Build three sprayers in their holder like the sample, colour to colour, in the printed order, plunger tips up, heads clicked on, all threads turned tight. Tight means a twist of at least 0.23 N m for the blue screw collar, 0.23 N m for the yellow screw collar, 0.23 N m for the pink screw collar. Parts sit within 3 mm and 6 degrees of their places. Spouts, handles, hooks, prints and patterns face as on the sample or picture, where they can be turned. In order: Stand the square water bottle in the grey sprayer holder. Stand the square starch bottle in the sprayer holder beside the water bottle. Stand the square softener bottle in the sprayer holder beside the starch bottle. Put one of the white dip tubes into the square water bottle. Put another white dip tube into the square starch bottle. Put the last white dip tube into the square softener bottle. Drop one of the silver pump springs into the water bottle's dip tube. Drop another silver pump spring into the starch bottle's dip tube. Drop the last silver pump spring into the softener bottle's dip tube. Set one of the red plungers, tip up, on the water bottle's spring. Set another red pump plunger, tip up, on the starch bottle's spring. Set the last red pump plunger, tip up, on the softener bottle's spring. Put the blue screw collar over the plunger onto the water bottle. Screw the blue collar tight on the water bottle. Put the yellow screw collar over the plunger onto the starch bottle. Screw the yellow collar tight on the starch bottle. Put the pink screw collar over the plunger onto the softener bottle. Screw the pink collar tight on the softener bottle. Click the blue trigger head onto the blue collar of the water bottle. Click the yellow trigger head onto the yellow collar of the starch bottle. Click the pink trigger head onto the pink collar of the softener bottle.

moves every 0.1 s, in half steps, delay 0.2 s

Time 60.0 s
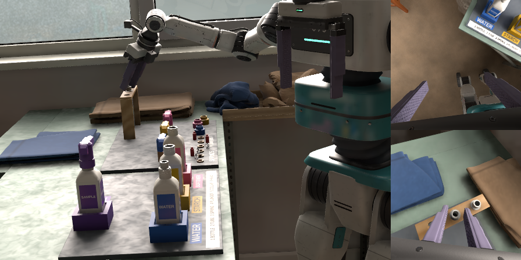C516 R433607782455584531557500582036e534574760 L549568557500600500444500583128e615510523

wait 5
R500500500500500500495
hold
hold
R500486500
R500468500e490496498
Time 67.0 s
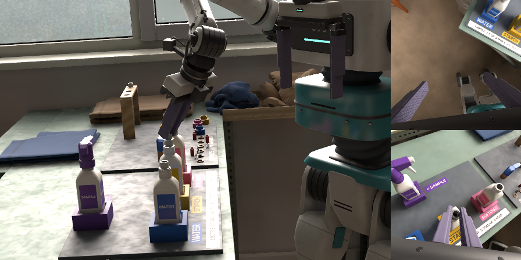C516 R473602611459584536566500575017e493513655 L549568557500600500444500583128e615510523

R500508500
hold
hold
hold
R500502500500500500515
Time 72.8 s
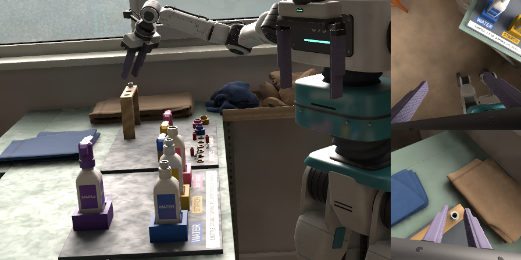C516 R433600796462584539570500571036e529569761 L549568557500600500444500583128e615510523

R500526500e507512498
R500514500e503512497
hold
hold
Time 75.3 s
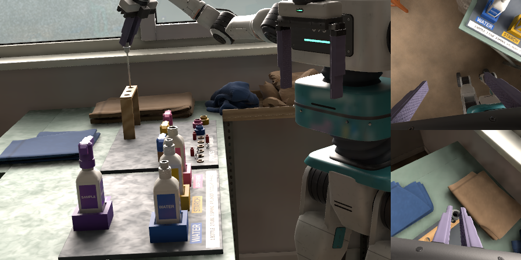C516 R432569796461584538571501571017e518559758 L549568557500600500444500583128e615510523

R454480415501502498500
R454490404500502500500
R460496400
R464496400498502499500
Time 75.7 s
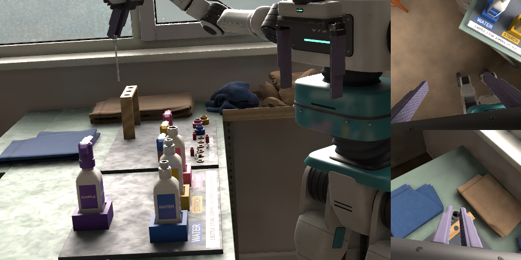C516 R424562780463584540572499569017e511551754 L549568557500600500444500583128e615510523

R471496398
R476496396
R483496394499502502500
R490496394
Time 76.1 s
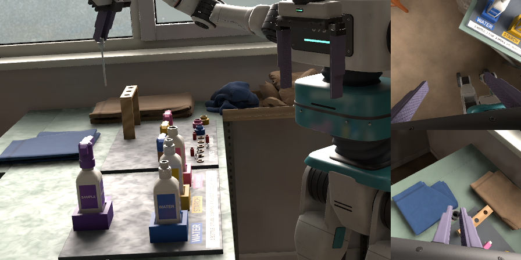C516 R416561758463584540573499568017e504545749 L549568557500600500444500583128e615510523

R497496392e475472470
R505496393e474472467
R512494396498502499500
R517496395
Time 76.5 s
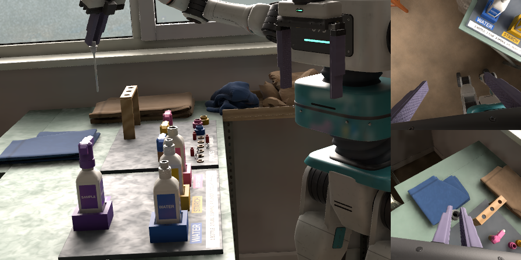C516 R414561737463583541574500568017e497540742 L549568557500600500444500583128e615510523

R523496396
R531496397498502499500e478472460
R539496399e485456460
R544496403500502500500e491448461
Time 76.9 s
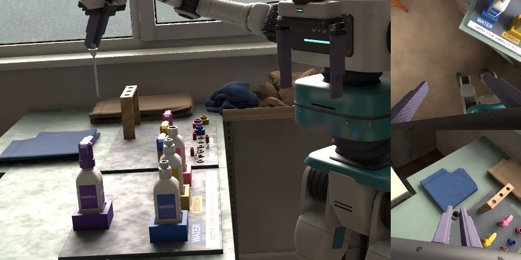C516 R419560711463584541574500567017e491535734 L549568557500600500444500583128e615510523

R551496408e494448459
R556496410499502497500e498448459
R561496414e499450457
R567496416498502499500e501452456
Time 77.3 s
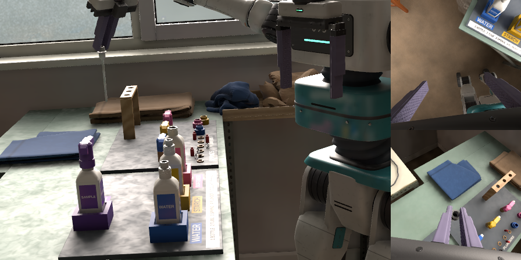C516 R429559690464583542575500566017e489525725 L549568557500600500444500583128e615510523

R574496420e504454455
R576496426498502499500e506456453
R580496431e513450452
R585496435499502497500e525440449
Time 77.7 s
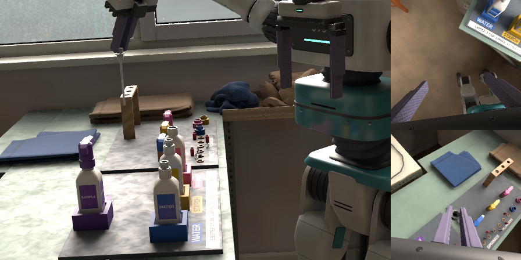C516 R442558673464583542576500565017e489514715 L549568557500600500444500583128e615510523

R590498441e531438450
R590504446498502499500e535442451
R578520456498502499500e524462458
R560532469499502497500e508484467
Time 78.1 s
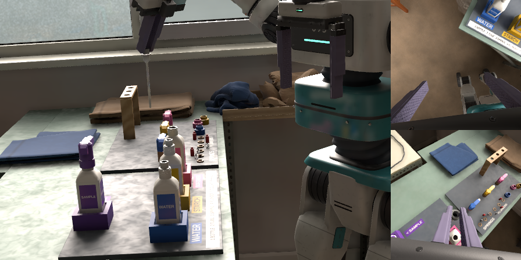C516 R463557657465583542577500564017e494502705 L549568557500600500444500583128e615510523

R536538483
R513536494
R503522499
hold
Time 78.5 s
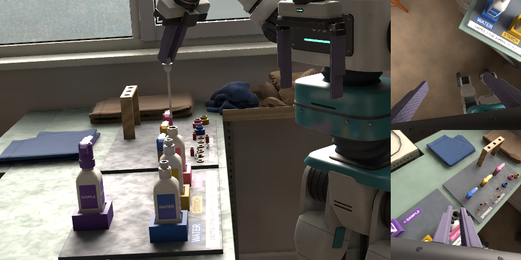C516 R474564652466584543578500563017e497496697 L549568557500600500444500583128e615510523

hold
hold
R498514499
R498532499
R500552500
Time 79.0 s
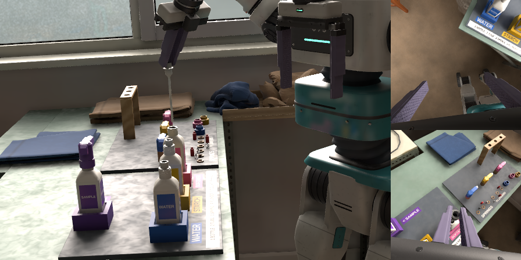C516 R474566651466584542578500563017e496497697 L549568557500600500444500583128e615510523

R500568500e486518486
R500580500e483520483
R500582500e480526480
R500580500e478528479
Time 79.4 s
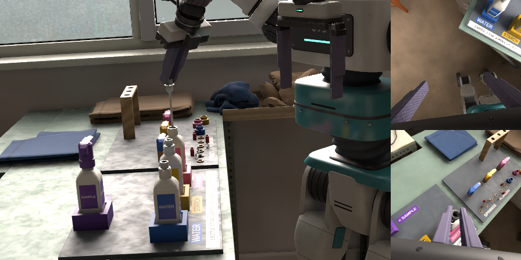C516 R474579651466584543578500563017e493501695 L549568557500600500444500583128e615510523

R500574500e480528480
R501558498
R501542498
R500534500e485526495
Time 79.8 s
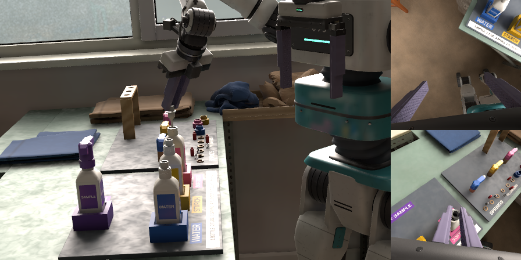C516 R474596651466584543578500563017e488506690 L549568557500600500444500583128e615510523

R502532501e481534499
R500526500e485526499
R500516500e492514497
R500506500
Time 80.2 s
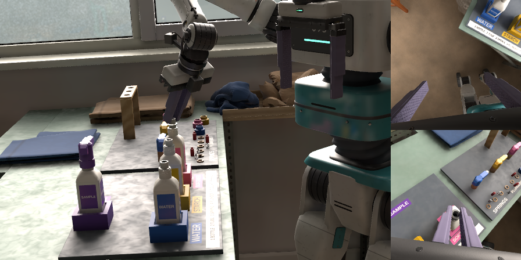C516 R474603651466584542578500563017e485512689 L549568557500600500444500583128e615510523

R500502500
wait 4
R499504502
hold
hold
R500502500500500500515
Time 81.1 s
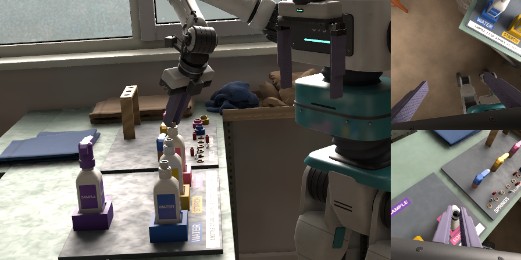C516 R474605651466584542578500563017e484514688 L549568557500600500444500583128e615510523

R500502500
hold
hold
hold
hold
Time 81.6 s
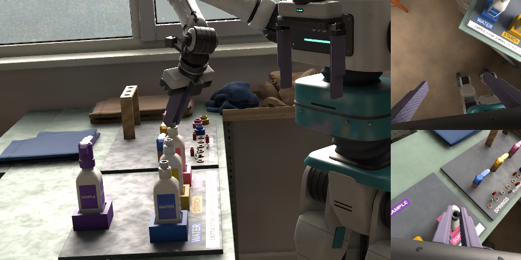C516 R474605651466584542578500563017e484514688 L549568557500600500444500583128e615510523

hold
hold
hold
hold
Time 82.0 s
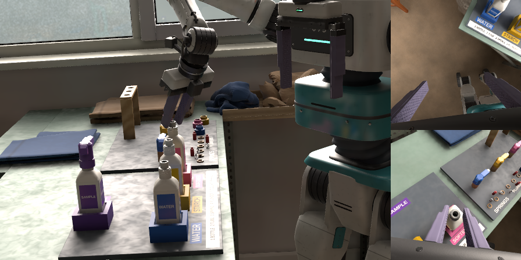C516 R474605652466584542578500563032e484514688 L549568557500600500444500583128e615510523

R500498500
hold
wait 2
R500484500498500499500
R499470502497500497494
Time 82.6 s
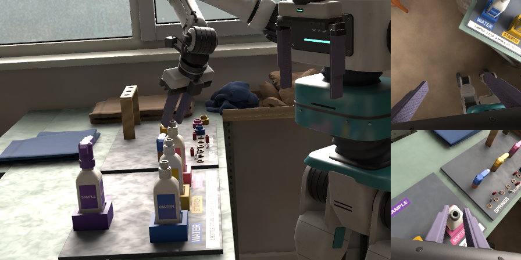C516 R474605652466584542578500563032e484514688 L549568557500600500444500583128e615510523

R495470513495498496500
R491482531492498493500
R495508556485496488500e501532607
R502534575482496485500e505564638
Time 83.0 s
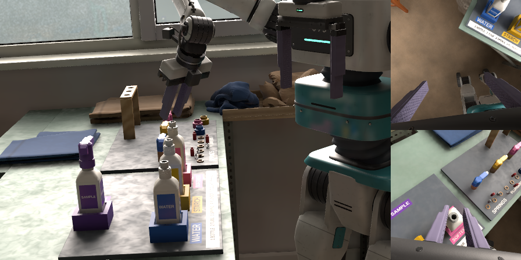C516 R474600653468586539577500564026e485513694 L549568557500600500444500583128e615510523

R514550584481496482500e517590645
R526558582482494480500e536606647
R535560579481494482500e559614641
R541560579481496482500e584614631
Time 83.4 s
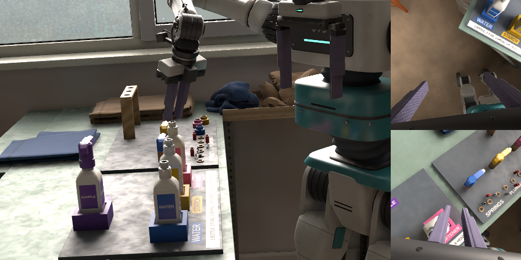C516 R475607670478594525575500566026e487525722 L549568557500600500444500583128e615510523

R542560577482496480500
R541564575482496480500
R532572563483496483500
R525576548486496486500
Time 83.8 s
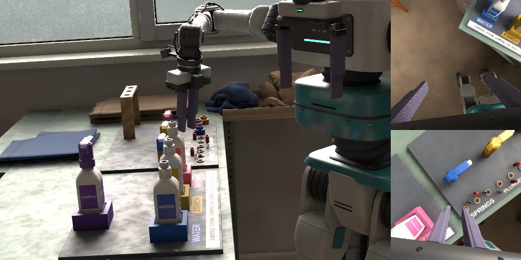C516 R484621686491599510572500569026e505550750 L549568557500600500444500583128e615510523

R514562526493498491500e539502516
R505544510498500495500e505486504
R500522500499500497500
R500506500
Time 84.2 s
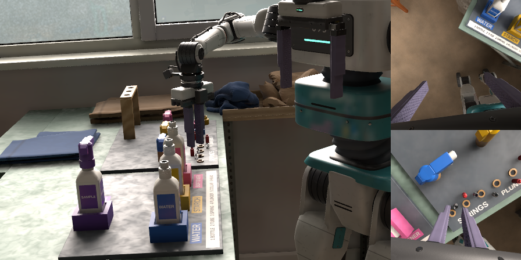C516 R489635695499600501570500571026e524559761 L549568557500600500444500583128e615510523

hold
hold
R498512499
R498526499e485482495
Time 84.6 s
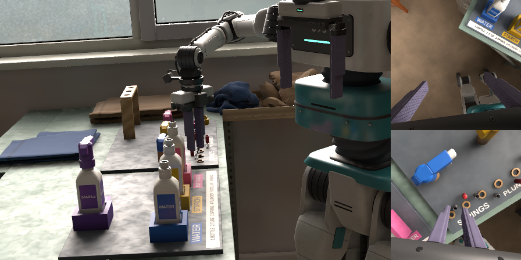C516 R489637695500600500570500571026e524558761 L549568557500600500444500583128e615510523

R500528500e485480495
R500522500e491490497
Re497494501
hold
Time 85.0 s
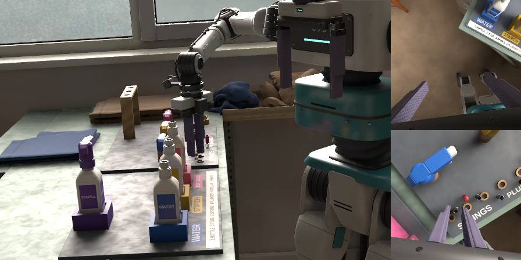C516 R489642695500600500571500571026e522556760 L549568557500600500444500583128e615510523

R501500498
hold
R500500500500500500482
hold
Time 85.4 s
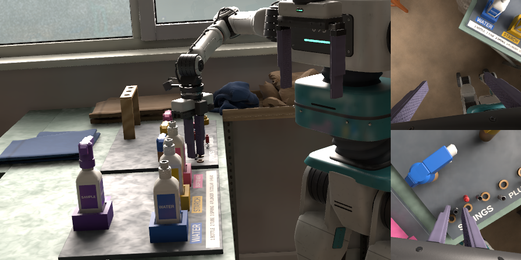C516 R489643695500600500571500571026e521555760 L549568557500600500444500583128e615510523

hold
hold
hold
hold
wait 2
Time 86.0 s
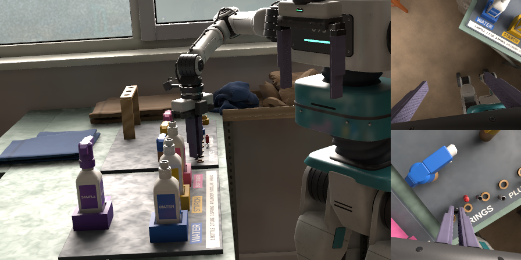C516 R489643695500600500571500571010e521555760 L549568557500600500444500583128e615510523

R500486500
R501466496
R506442479
R509422458500502500500
R510418438
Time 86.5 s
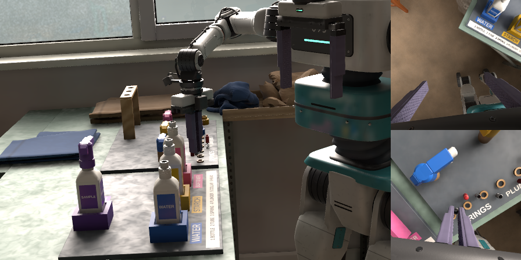C516 R489638694500600500571500571010e522555760 L549568557500600500444500583128e615510523

R511424423
R510430414501502498500
R510434410
R506442407500504500500e415444413
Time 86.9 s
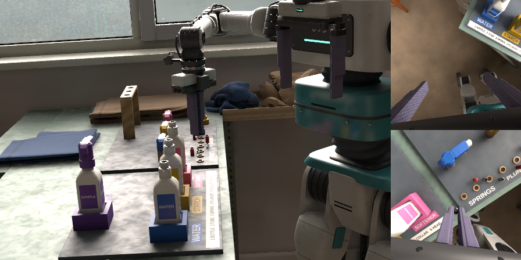C516 R491620680500600500571500570010e511552754 L549568557500600500444500583128e615510523

R504448401e423440408
R501454398e434444401
R500462396498502499500e445452395
R495466392498504499500e456456394
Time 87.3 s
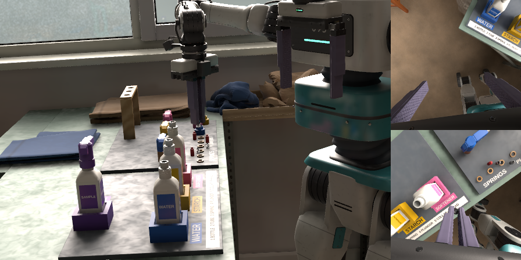C516 R492607659499600501573500569010e492541736 L549568557500600500444500583128e615510523

R493470391e466462390
R490474392498502499500e475470393
R489478391e485474395
R485480390497502501500
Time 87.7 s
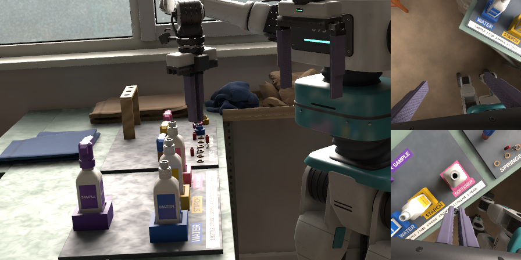C516 R491600635500600501574499567010e481530712 L549568557500600500444500583128e615510523

R482478391
R480478392499502502500
R475480393
R473480394497502501500
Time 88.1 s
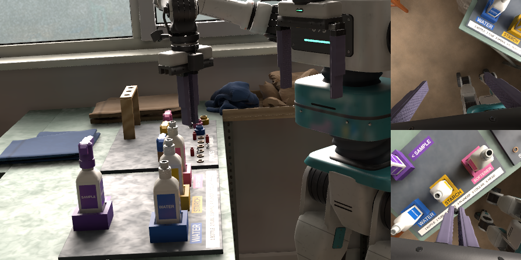C516 R487595611500600501575499566010e479526688 L549568557500600500444500583128e615510523

R468480395497504501500e527498401
R464482395e538500397
R461486398499502502500e547510396
R463502414499502502500e547522406
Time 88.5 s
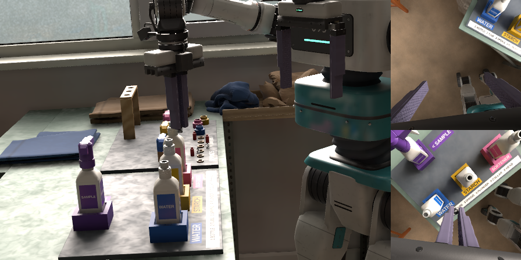C516 R482591590501600501577499564010e483525665 L549568557500600500444500583128e615510523

R467520433e545528425
R477532464
R488536487
R492524499
